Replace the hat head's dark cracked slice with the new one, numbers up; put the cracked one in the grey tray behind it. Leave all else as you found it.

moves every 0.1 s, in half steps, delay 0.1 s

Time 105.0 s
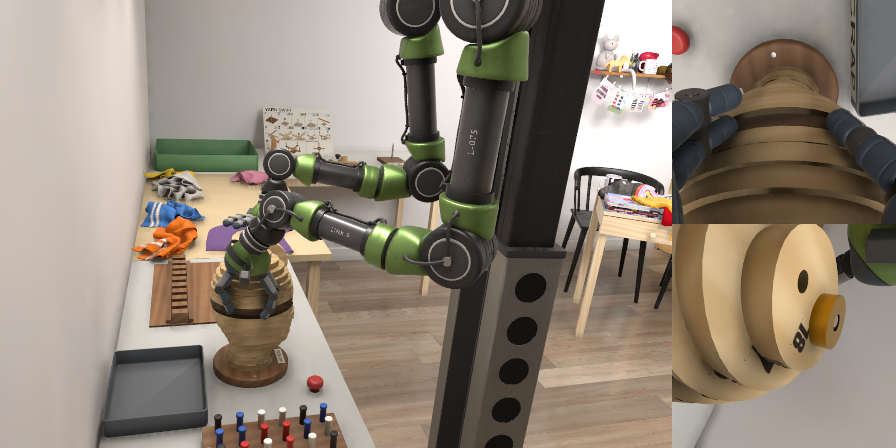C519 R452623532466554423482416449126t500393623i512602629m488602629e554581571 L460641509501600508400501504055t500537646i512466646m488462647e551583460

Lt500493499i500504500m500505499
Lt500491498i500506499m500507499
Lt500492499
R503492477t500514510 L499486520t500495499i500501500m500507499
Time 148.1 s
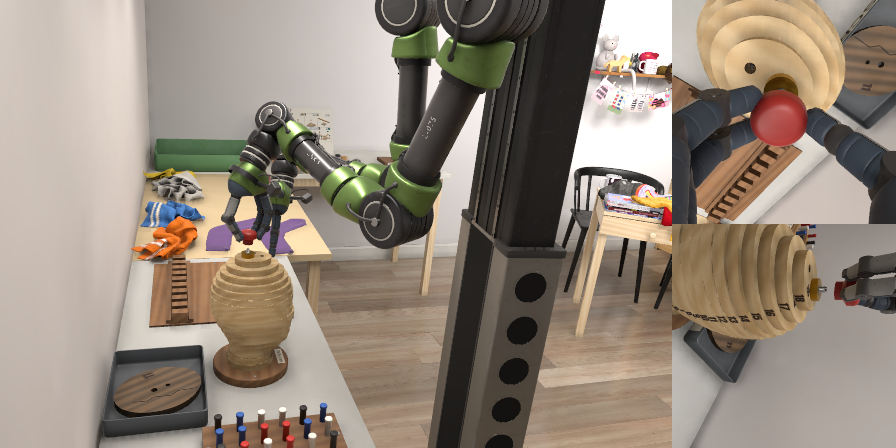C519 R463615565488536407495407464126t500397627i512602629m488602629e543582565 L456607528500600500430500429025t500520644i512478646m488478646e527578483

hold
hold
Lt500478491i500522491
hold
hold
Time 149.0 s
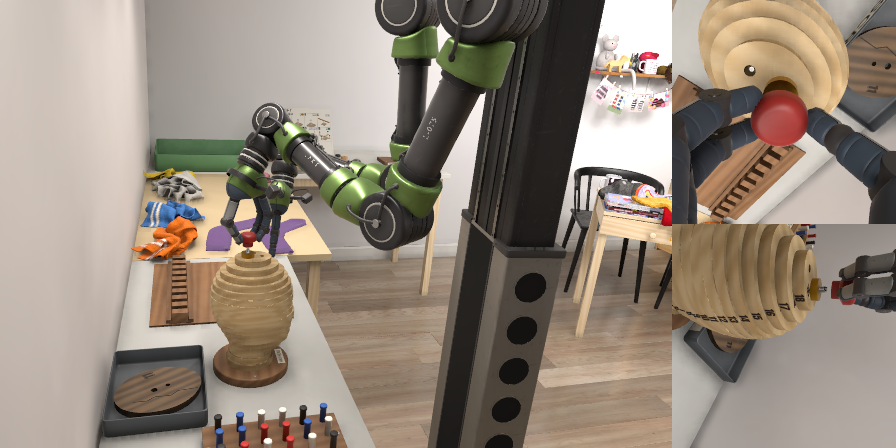C519 R463615565488536407495407464126t500397627i512602629m488602629e543582565 L456608527503600504430505429025t500520644i512479646m488478646e527578482

L502514496
L504512497500506500500
L501510498500542500500
L500508500500582500500t500480492i500522491m500524490
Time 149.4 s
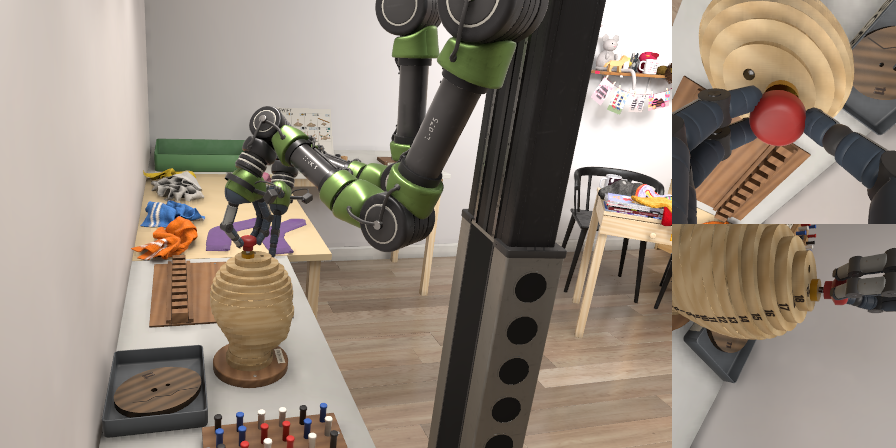C519 R463615565488536407495407464126t500397627i512602629m488602629e543582565 L456610527504600505428507431024t500519643i512478646m488477646e527578481

L499508502501612498500
L499508502500622500500
L501508503500624500500
L501506503500618500500
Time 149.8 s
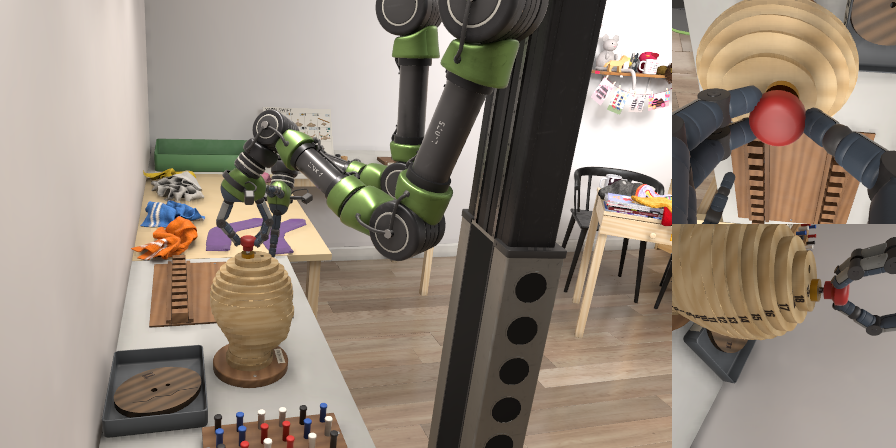C519 R463615565488536407495407464126t500397627i512602629m488602629e543582565 L455610528507600502401507489024t500519643i512478646m488477646e531580476

L502500501500584500500
L503494499
hold
L501494498
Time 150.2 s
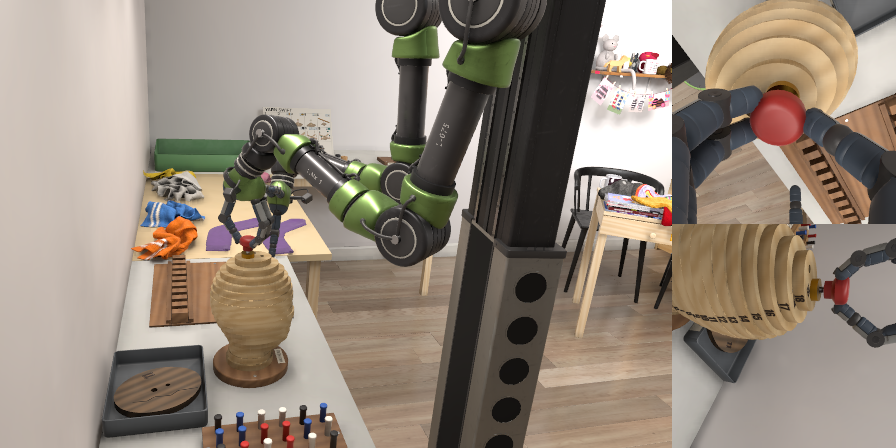C519 R463615565488536407495407464126t500397627i512602629m488602629e543583565 L455610528506600498406506535024t500519644i512479646m488477646e533581473

hold
hold
hold
hold
L503498499
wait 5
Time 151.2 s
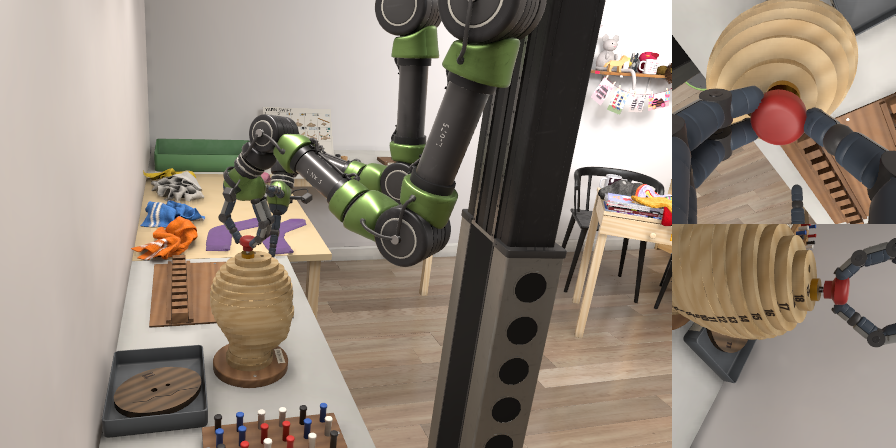C519 R463615565488536407495407464126t500397627i512602629m488602629e543582565 L456609528506600498406506535024t500520644i512479646m488478646e533581473

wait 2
Lt500486496i500515495m500517494
Lt500496499i500505499m500505499
Lt500501500i500499500m500499500
Lt500502500i500498500m500498500
Lt500503500i500497500m500497500
Lt500504500i500496500m500496500
Lt500508501i500493500m500494500
Li500495500m500496500
hold
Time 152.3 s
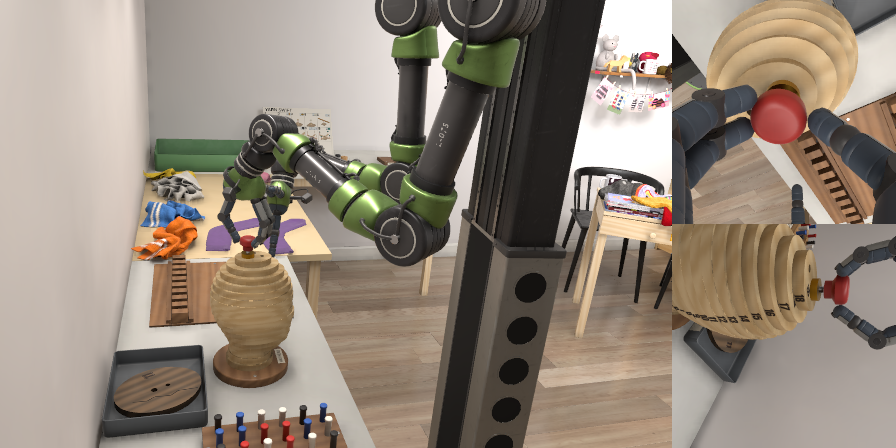C519 R463615565488536407495407464126t500397627i512602629m488602629e543582565 L455609528507600498406507535035t500525644i512474646m488473647e533581473

hold
L505500498501496503500t500501500
L516506495502484508500t500501500
L528510499502472513500
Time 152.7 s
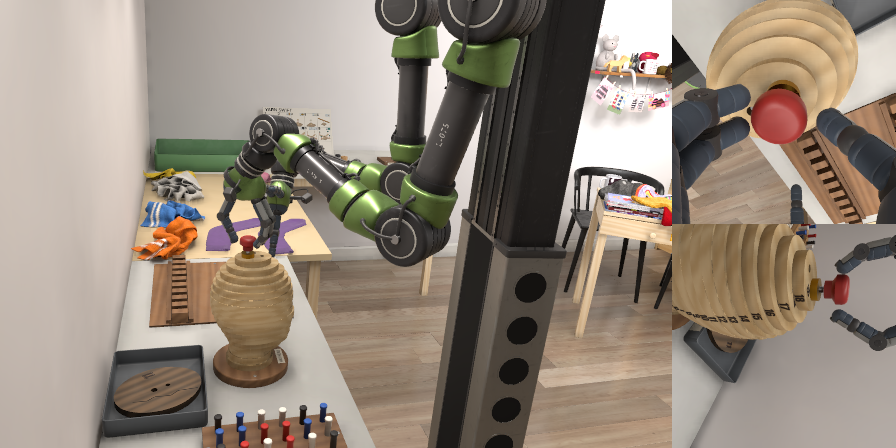C519 R463615565488536407495407464126t500397627i512602629m488602629e543582565 L456610528506600499406506533042t500530645i512471646m488471647e533581473

L536508517502462513500
L540502535501460507500
L548500532501458503500
L554502517500458500500
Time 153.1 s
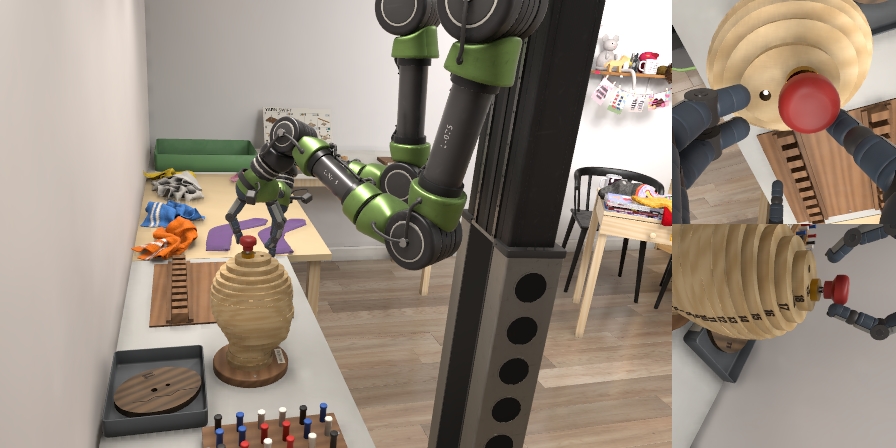C519 R463615565488536408495407464126t500397627i512602629m488602629e543582565 L461611532500600500401500512047t500535646i512471646m488470647e538582472

L553502494498458499500t500494500
L543502471499458497500t500492499
L521502448499464497500
L495502441499474497500t500497500
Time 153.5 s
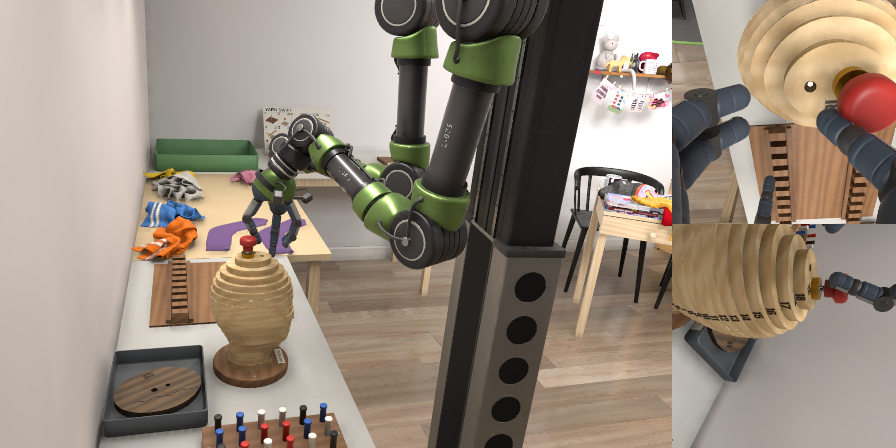C519 R463615566488536407495407465126t500397627i512602629m488602629e543582565 L469611532499600501401499487039t500527645i512471646m488470647e540582472

L465504450t500503501
L447504472t500506502
L443502506t500509502
L452502536t500509502
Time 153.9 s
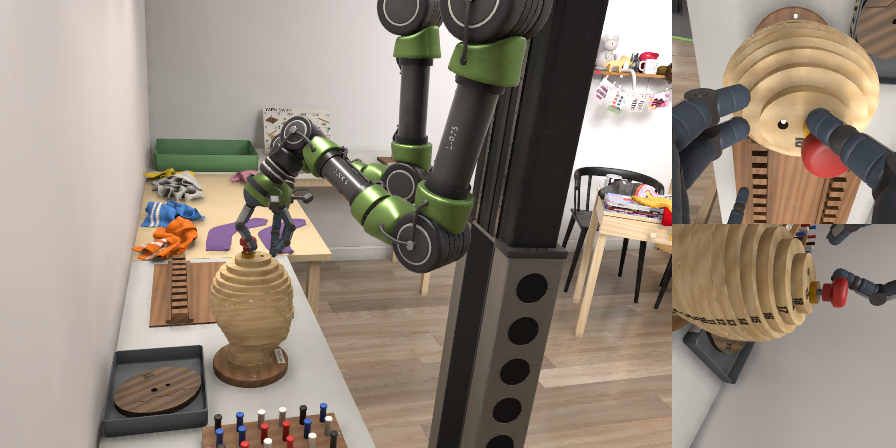C519 R464615564488536408495407464126t500397627i512602629m488602629e543582565 L464611524500600500402500478035t500523644i512471646m488470647e540582470

L474500561502500501500t500512502
L502502569
L533500554
L554498526t500497499
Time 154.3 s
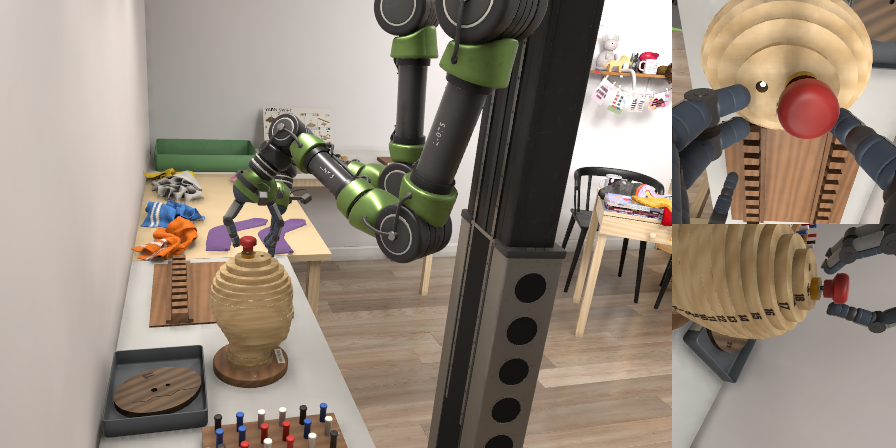C519 R463616565488536408495407464126t500397627i512602629m488602629e543583565 L460611533500600500403500478049t500537646i512471646m488470647e534581476

L559498491t500496499
L550500461t500495499
L527500437t500494499
L498502431t500498500
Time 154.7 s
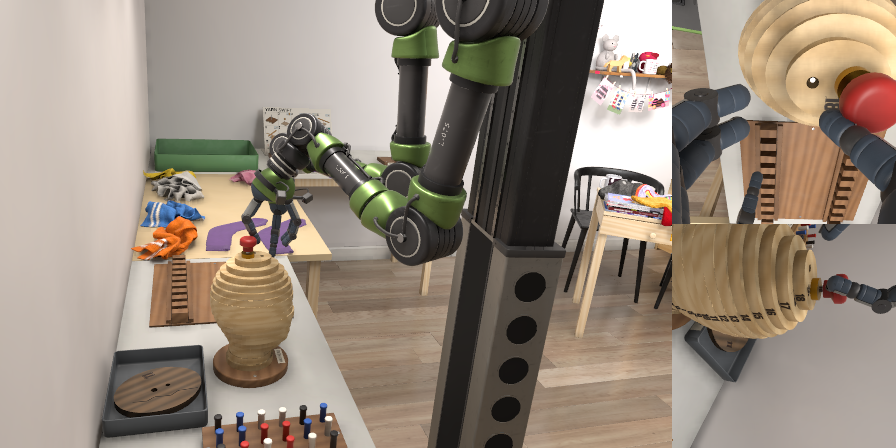C519 R463615566488536407495407465126t500397627i512602629m488602629e543582565 L469611534500600501402500480041t500529645i512471646m488470647e538581474

L466504444t500503501
L446504469t500507501
L441502505t500508502
L450500535t500510502
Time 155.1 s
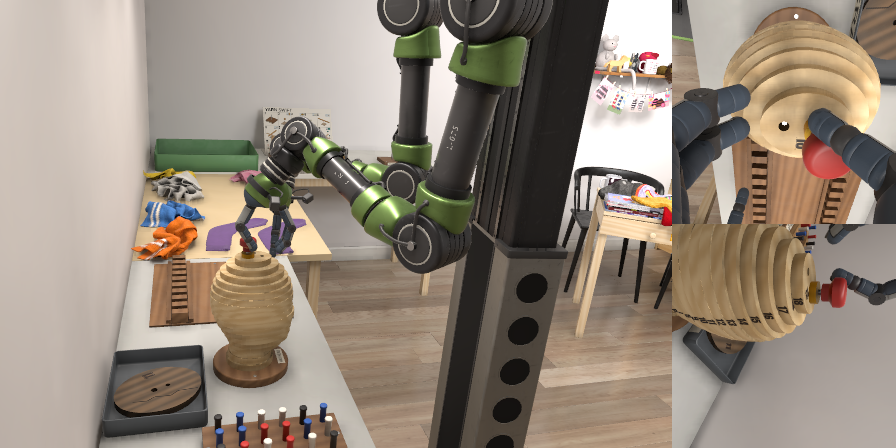C519 R464615564488536408495407464126t500397627i512602629m488602629e543582565 L463611524500600500403500478038t500525644i512471646m488470647e539582471

L473500560t500510502
L503502567
L535500550
L553498524t500497500
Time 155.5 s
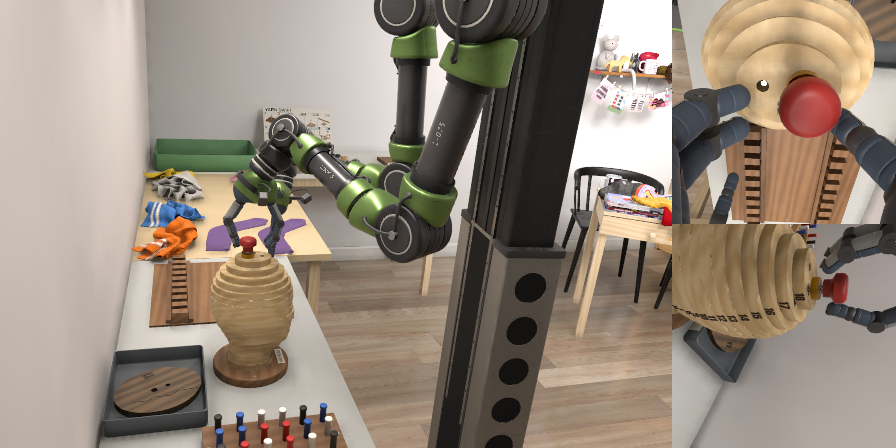C519 R463616565488536407495407464126t500397627i512602629m488602629e543583565 L460612533500600500402500478049t500537646i512471646m488470647e534581476

L558498490t500496500
L550498461t500494499
L527500437t500493499
L496502430t500497499
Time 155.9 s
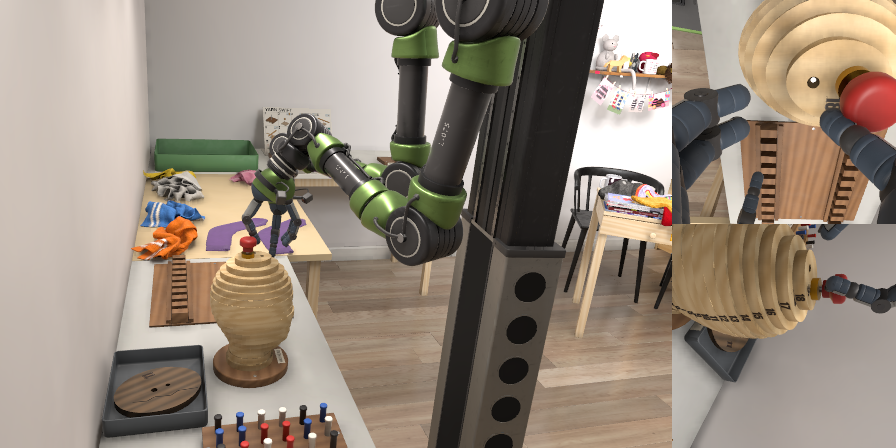C519 R463615566488536407495407465126t500397627i512602629m488602629e543582565 L469611534500600501402500480042t500530645i512471646m488470647e538581474

L465504443
L446504469t500507501
L441502505t500509502
L442500533t500509502
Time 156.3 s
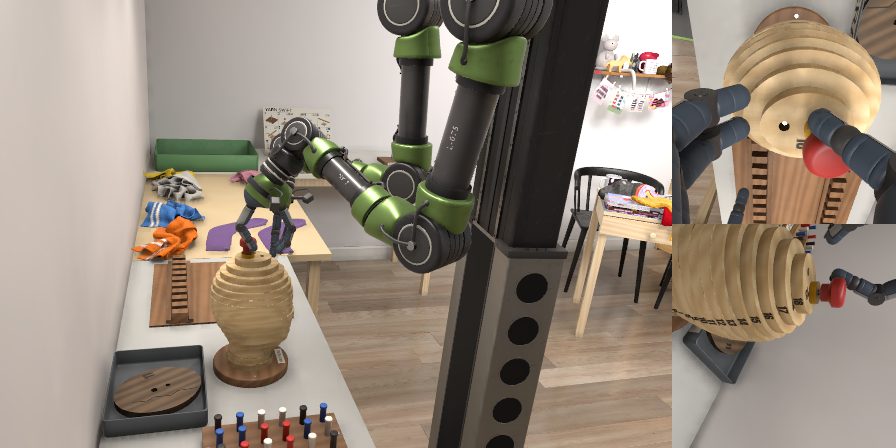C519 R464615564488536408495407464126t500397627i512602629m488602629e543582565 L463612524500600500402500478036t500524644i512471646m488470647e539582471

L429496553t500511502
L426498549t500505501
L450494510t500500501
L483494468t500497500
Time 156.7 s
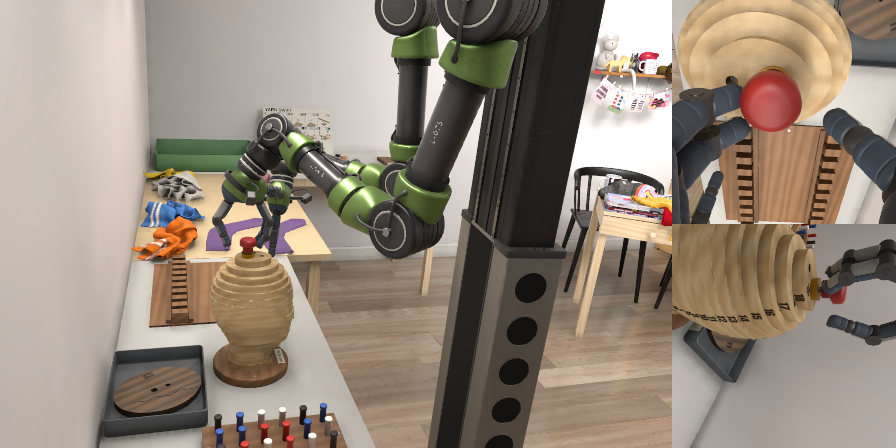C519 R463616565488536407495407464126t500397627i512602629m488602629e543583565 L452612531501600500402501478050t500535646i512464647m488470647e531580478

L504496441i500510499
L518498437i500514499
L548500464i500516498
L572502502i500508499m500510499
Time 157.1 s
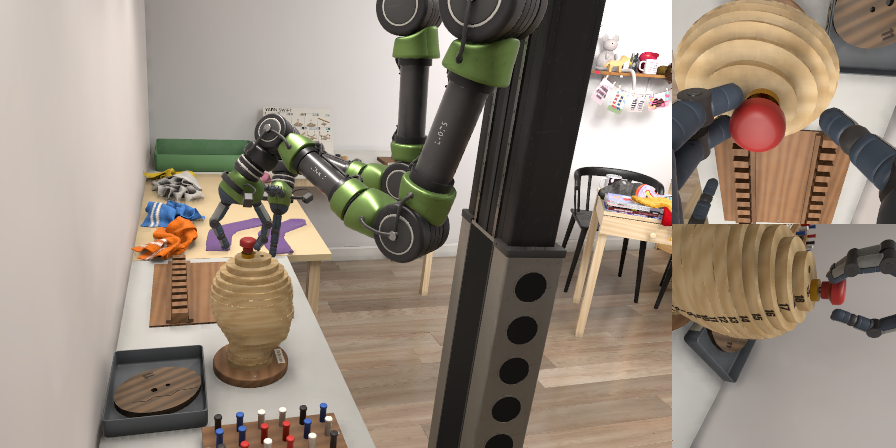C519 R464615565488536407495407464126t500397627i512602629m488602629e543582565 L454611524500600501402500478049t500532646i512469647m488462647e533580475

L558500531i500501500m500508499
L528498542i500497501m500502500
L505498546t500497499
L490500544t500491499i500497500
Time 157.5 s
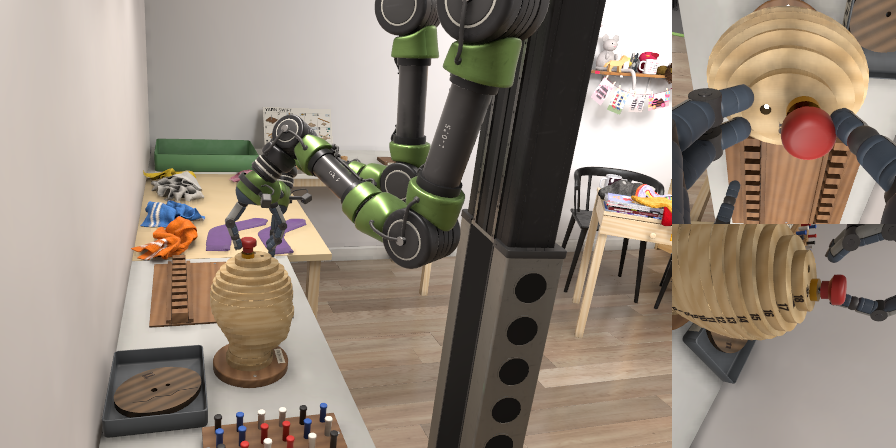C519 R463615564488536408495407464126t500397627i512602629m488602629e543582565 L461611528500600500403500477051t500540647i512472647m488471646e537581473

L457500529t500487498
L431500506t500487498
L442498476t500494499
L474500450t500501500
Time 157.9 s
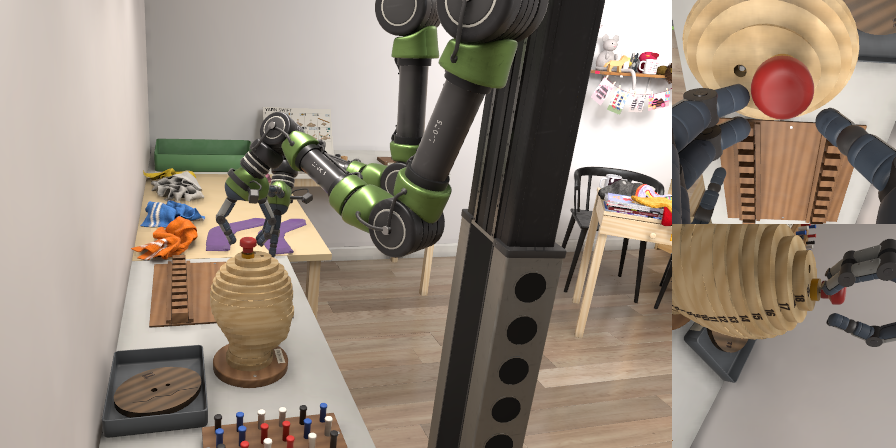C519 R463615565488536407495407465126t500397627i512602629m488602629e543582565 L453611533500600500402500478041t500528645i512469647m488471647e531580478

L500500436t500503501i500506500
L511502440i500512499
L523504478i500514498
L527506517i500509499m500512499
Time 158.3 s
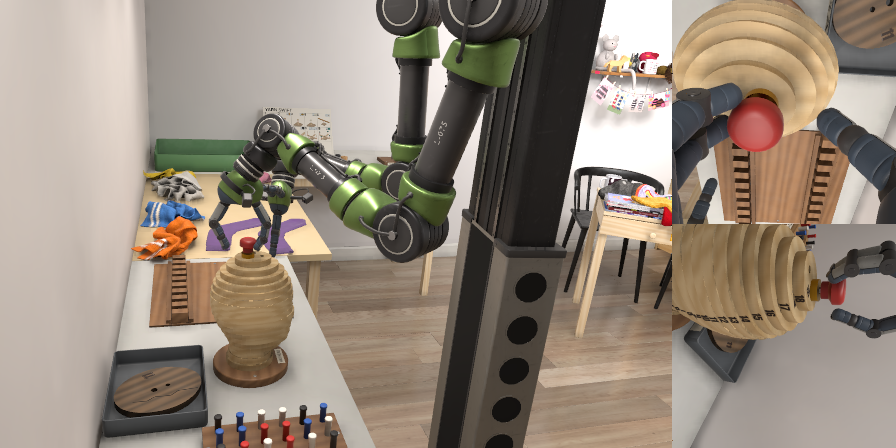C519 R464615565488536407495407464126t500397627i512602629m488602629e543582565 L453611525500600501402501478049t500530645i512468647m488460648e532580475

L523504528i500501500m500512498
Lm500509499
Li500497501m500501500
Li500498500
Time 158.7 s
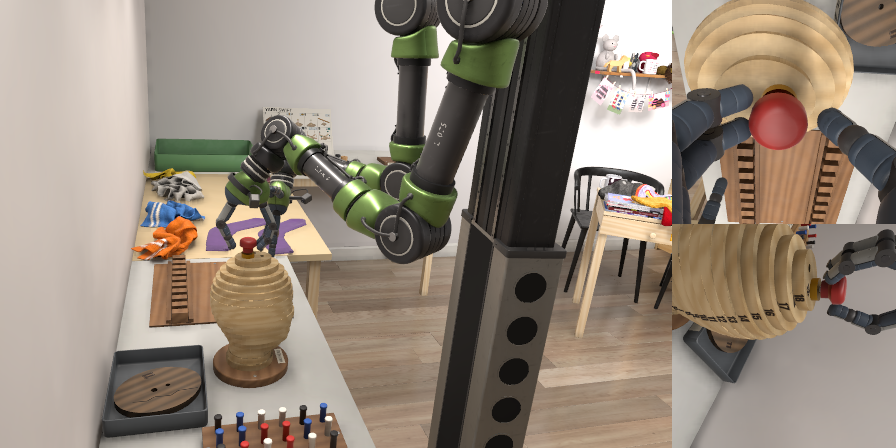C519 R463616565488536407495407464126t500397627i512602629m488602629e543583565 L456612528500600500402500478041t500530646i512472646m488473646e534581475

Lm500497500
Lm500498500
hold
hold
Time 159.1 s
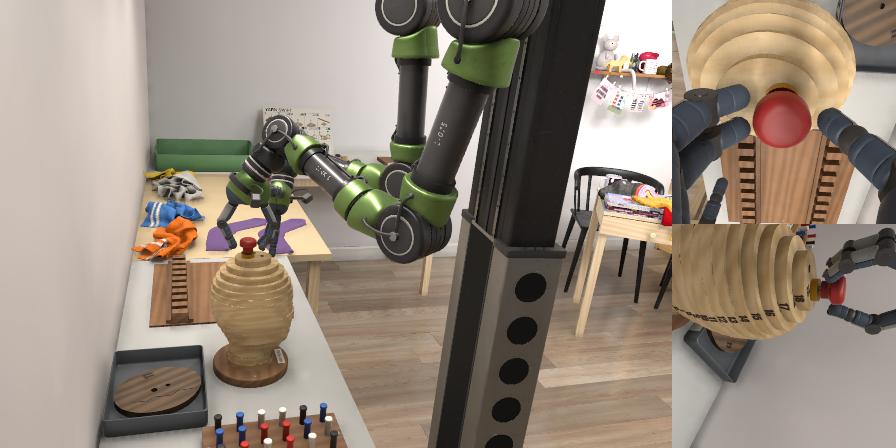C519 R463615565488536407495407464126t500397627i512602629m488602629e543582565 L456612528500600500402500478043t500530646i512470646m488471646e534581475

L502500496
hold
hold
hold
L526496489
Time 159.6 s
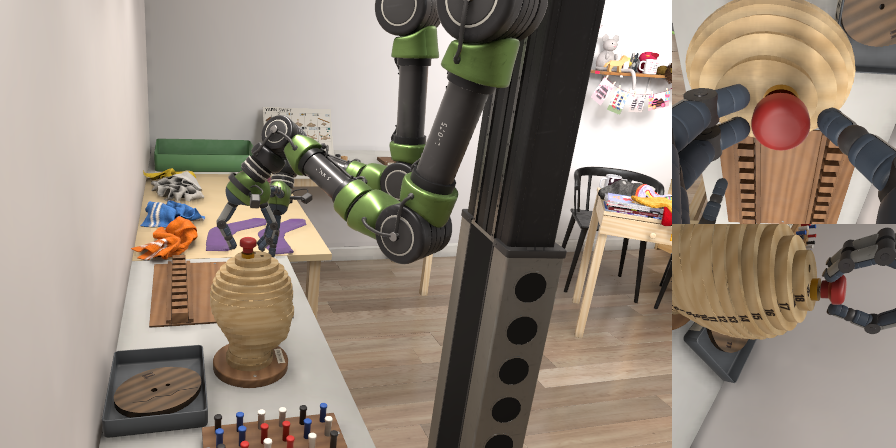C519 R463615565488536407495407464126t500397627i512602629m488602629e543582565 L456612528500600500402500478043t500530646i512470646m488471646e534581475

L547494484
L542494497
L523498517
L506500535
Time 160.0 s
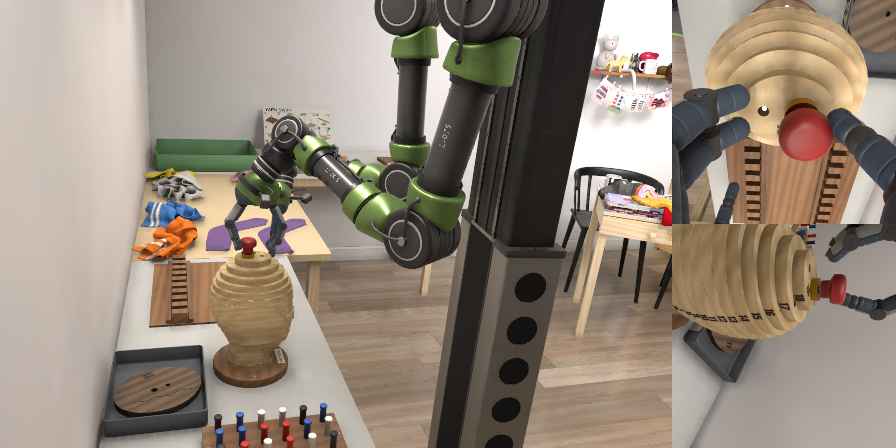C519 R463615565488536407495407464126t500397627i512602629m488602629e543582565 L461611526500600500402500478050t500538646i512470646m488471646e537582472

L494500542t500490498
L460500533t500486498
L430500513t500485498
L440498482t500490499
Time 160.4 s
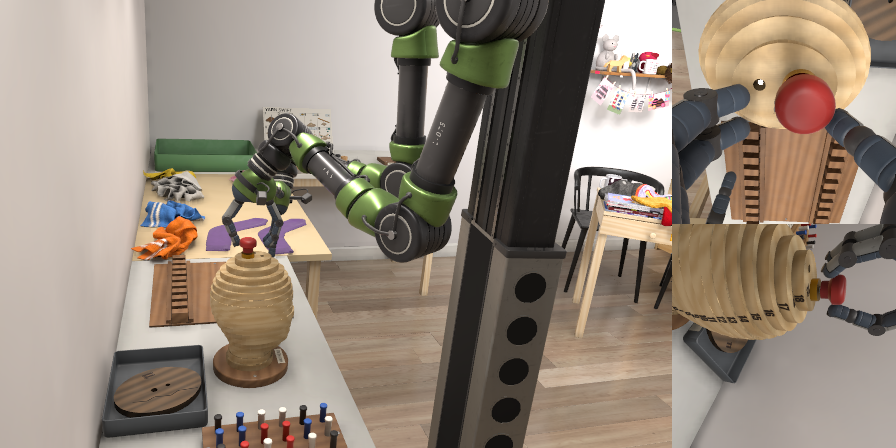C519 R463615565488536408495407464126t500397627i512602629m488602629e543582565 L457611532500600500402500478044t500531645i512470646m488471646e534580476

L472498455t500500501
L499500438t500504501
L515500438i500512499
L546502465t500503500i500514499
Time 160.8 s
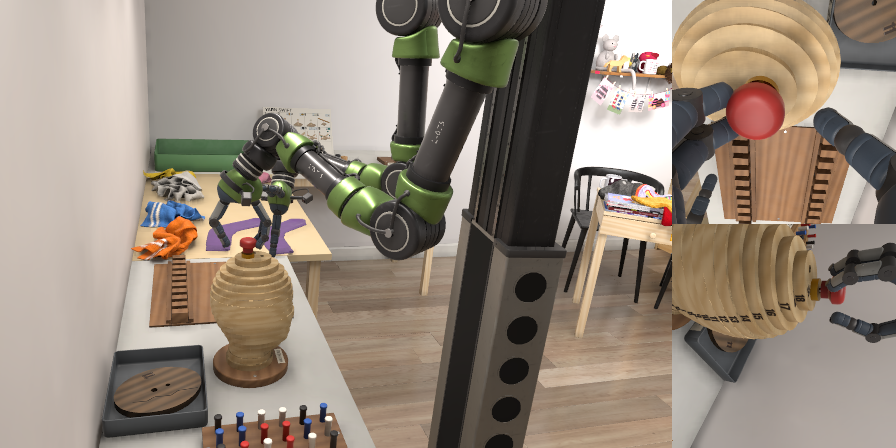C519 R464615565488536407495407465126t500397627i512602629m488602629e543582565 L452611526501600501402501478049t500529645i512463647m488462647e531580476

L572502502i500507499m500512499
L561500530i500501500m500509499
L533498540i500498500m500503500
L508498545m500499500
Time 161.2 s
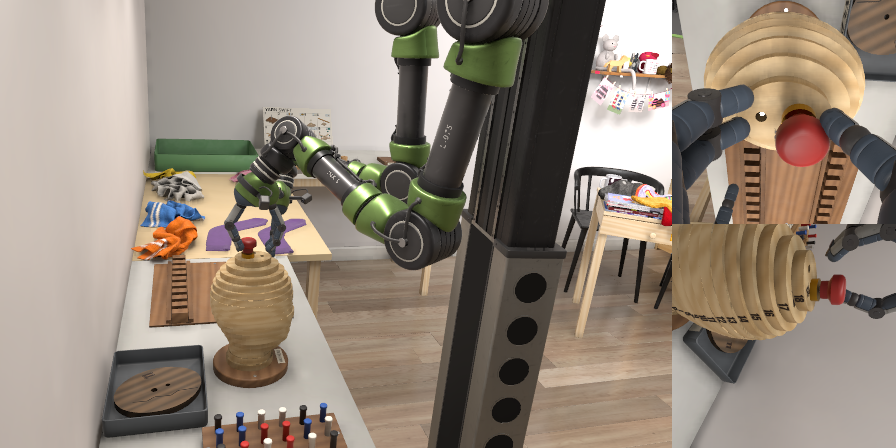C519 R463615564488536408495407464126t500397627i512602629m488602629e543583565 L461611525500600500402500478045t500534646i512472646m488471646e537582472

L494500546t500493499
L459500535t500488499m500499500
L430500513t500487498
L439498479t500492499
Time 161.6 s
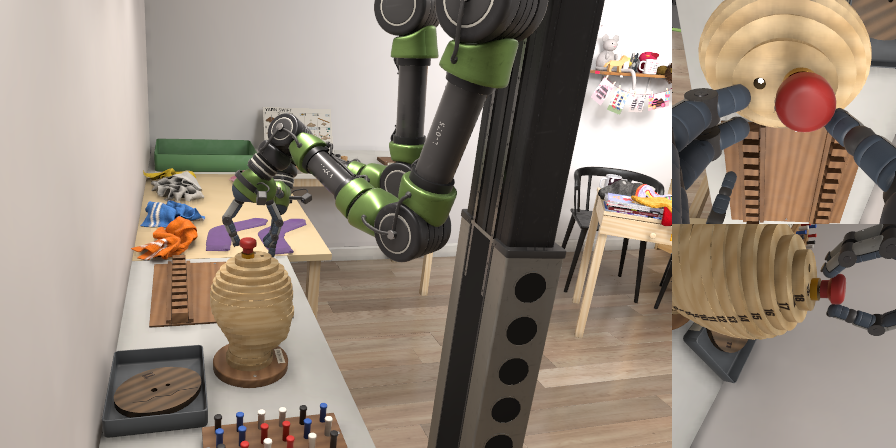C519 R463615565488536408495407464126t500397627i512602629m488602629e543582565 L457611532500600500402500478044t500532645i512471646m488470646e534580476

L471498453t500499500
L500500436t500502501
L516502436t500503501i500512499
L547502464i500514499
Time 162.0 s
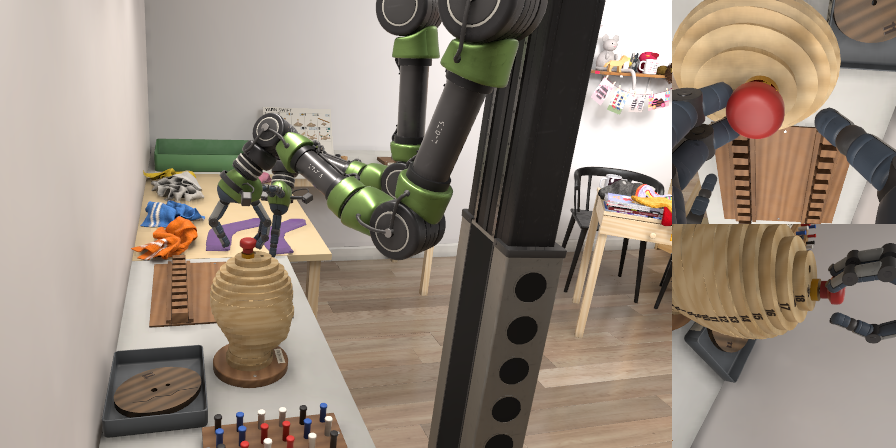C519 R464615565488536407495407465126t500397627i512602629m488602629e543582565 L452611527501600501402501478050t500529645i512463647m488462647e531580476

L572502502i500507499m500512499
L561500530i500501500m500509499
L532500542i500498500m500502500
L506498544
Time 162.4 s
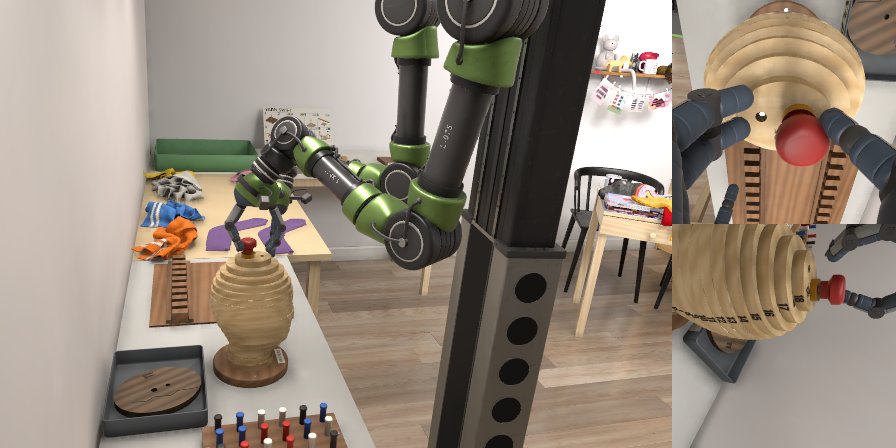C519 R463615564488536408495407464126t500397627i512602629m488602629e543583565 L461611525500600500402500478045t500534646i512472646m488472646e538582472

L493500548t500494499
L458500537t500489498m500499500
L429502514t500487498
L440498482
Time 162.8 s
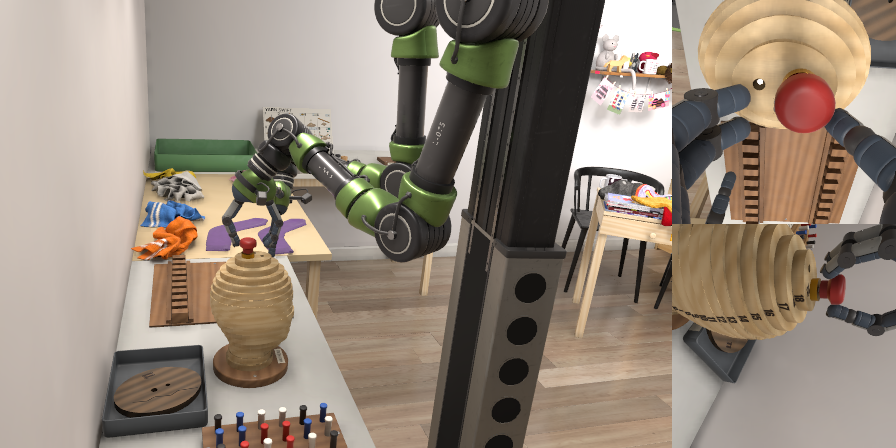C519 R463615565488536407495407464126t500397627i512602629m488602629e543582565 L455612533500600500402500478042t500530645i512471646m488471646e531580478

L472498454500498500500t500499500
L503498434499486502500t500502501
L522500433499472502500t500503501i500512499
L552502466499462502500i500514499
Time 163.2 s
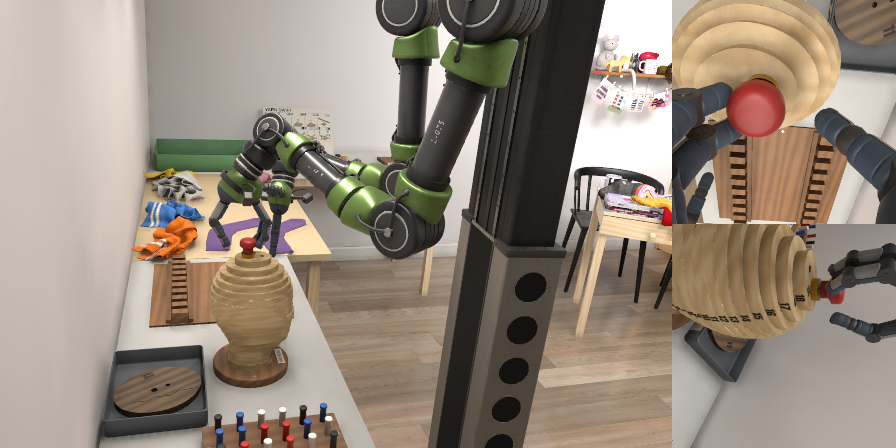C519 R464615565488536407495407465126t500397627i512602629m488602629e543582565 L452611527500600501404500473049t500529645i512463647m488463647e531580477

L570502512500460500500i500507499m500510499
L554500542500458500500i500501500m500509499
L518498551500458500500i500498500m500502500
L489498546500458500500
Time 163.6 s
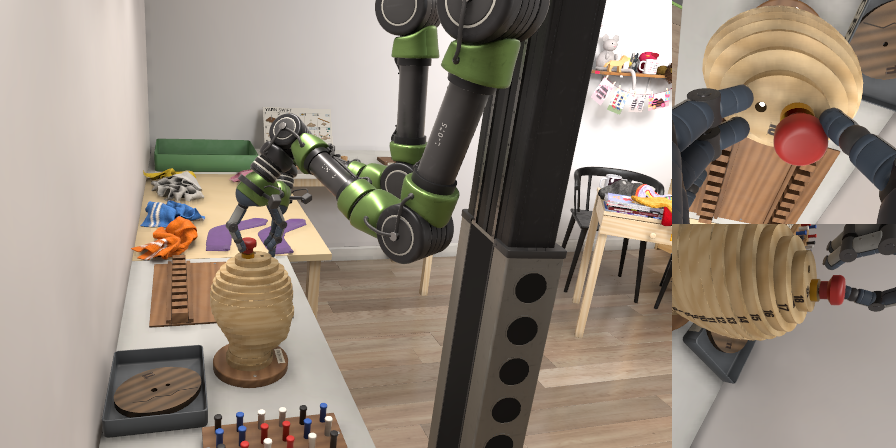C519 R463615564488536408495407464126t500397627i512602629m488602629e543583565 L461611527500600500414500450045t500534646i512472646m488471646e534581476

L476498541500462500500
L477502508500468500500t500491499
L483504473500478500500t500489498
L491504461500486500500t500490498
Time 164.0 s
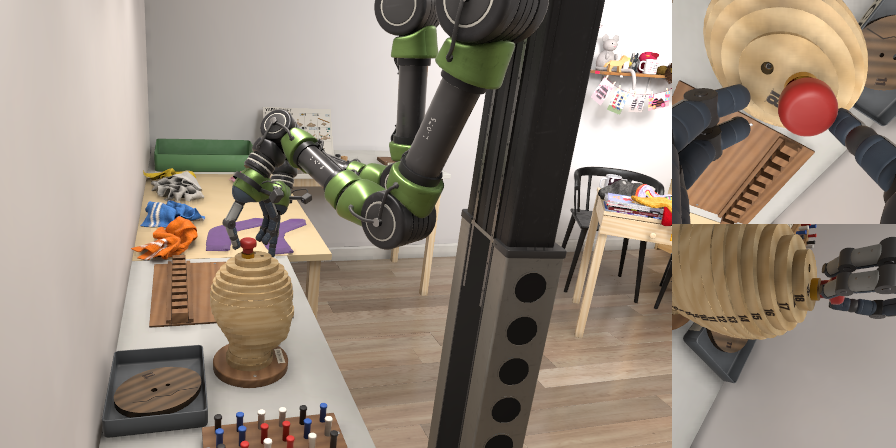C519 R463616565488536407495407464126t500397627i512602629m488602629e543582565 L457611532499600500427500431047t500535646i512471646m488471647e528578483

Lt500493499
Lt500500501
Lt500503501
hold
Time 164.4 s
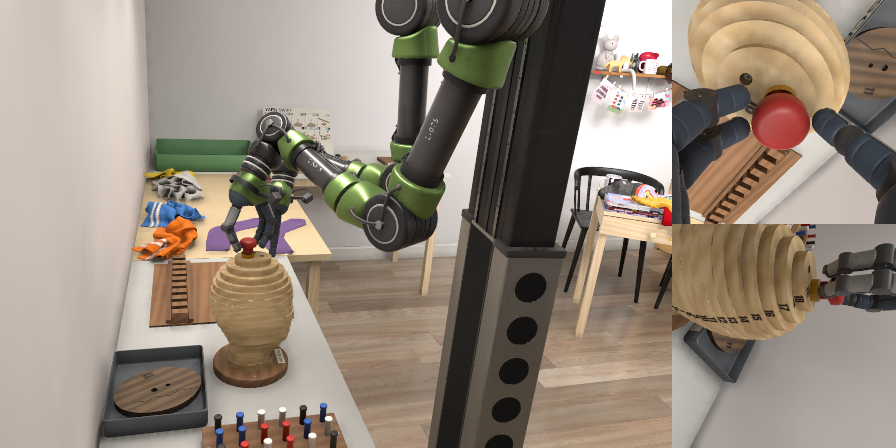C519 R463615565488536408495407464126t500397627i512602629m488602629e543582565 L456612527499600500430500428040t500528645i512471646m488471647e528578481

hold
hold
Lt500501500
L503498499
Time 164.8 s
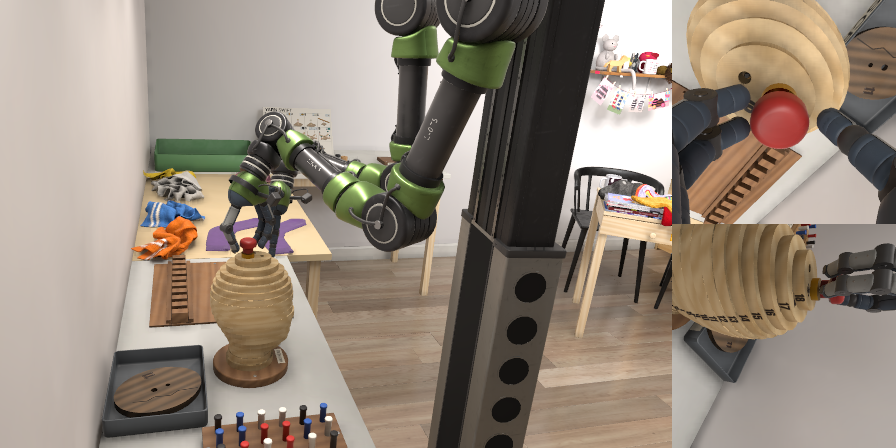C519 R463615565488536407495407464126t500397627i512602629m488602629e543582565 L456612528500600500430500428042t500530645i512471646m488471647e528578482

hold
hold
L503500499
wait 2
L503496499t500492500i500508500m500508500
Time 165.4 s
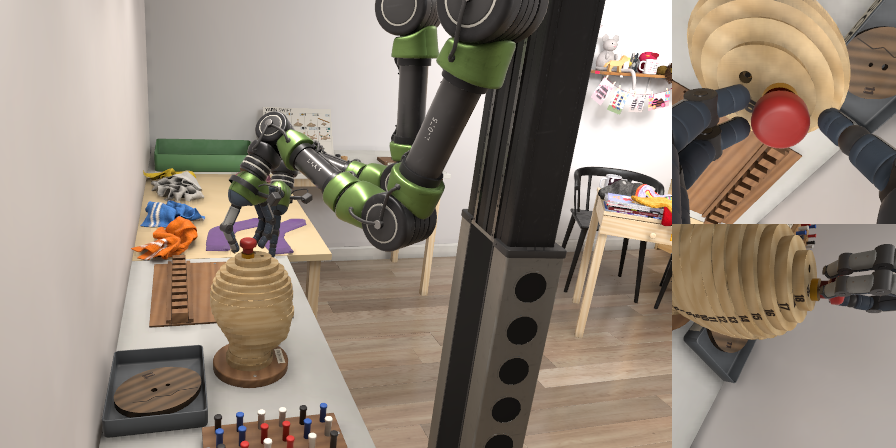C519 R463615565488536407495407464126t500397627i512602629m488602629e543582565 L456612528500600500430500428043t500531645i512471646m488471647e528578482

L503492499500506500500t500488500i500511500m500512500
L501492498501538498500t500488500i500511500m500512500
L501496498501574498500t500497499i500502500m500502499
L503498499500598500500t500489495i500508497m500508497
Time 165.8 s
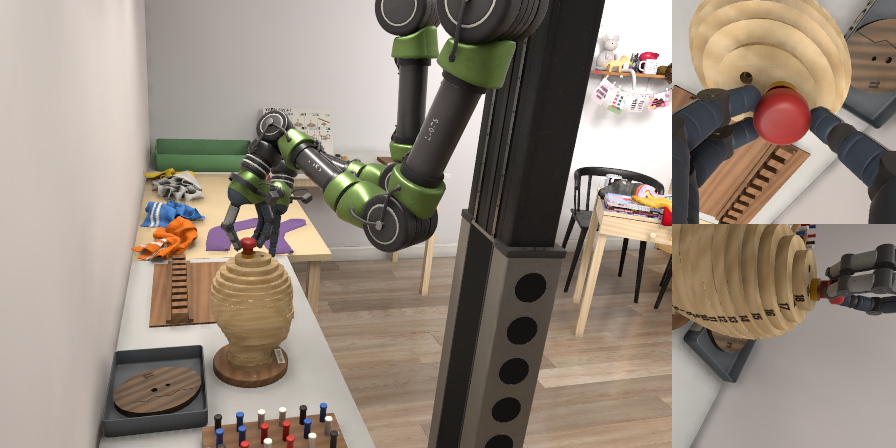C519 R463615565488536407495407464126t500397627i512602629m488602629e543582565 L456611528500600500421500438028t500523646i512477647m488478647e529578481

L504500497499606502500t500480490i500516493m500515493
L504498497502610501500t500476489i500520492m500518493
L504500497502604501500t500475489i500521492m500519493
L504498497501572503500
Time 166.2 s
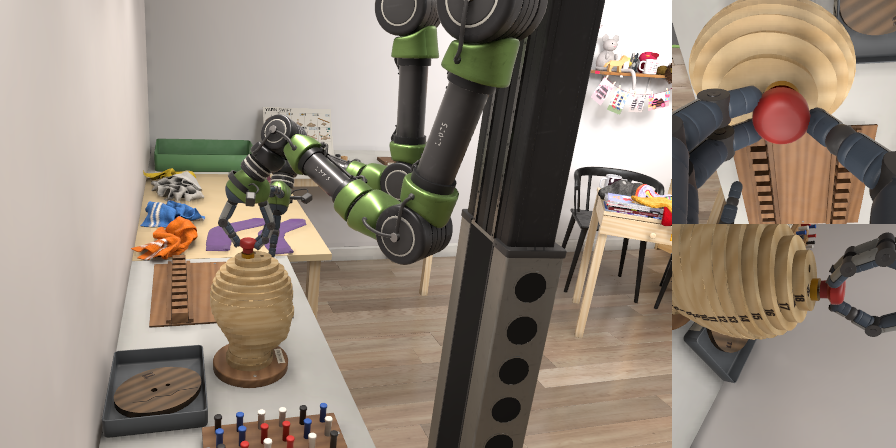C519 R463615565488536407495407464126t500397627i512602629m488602629e543582565 L456611528501600500400501498024t500521644i512478646m488480645e534581475

L502498496501538503500
L502500496
hold
hold
